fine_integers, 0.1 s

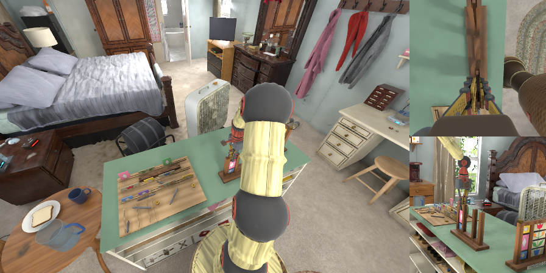R 401 -377 190, 1 0 -100, -97 26 -1, 8. Base. Camera 40 133 950, 56 -45 -69, -63 -78 0
40104,-37722,18998,-19090,24882,-43,814,0,0,0

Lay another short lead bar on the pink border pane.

40072,-37590,18691,-19076,24879,-57,1,21,0,0
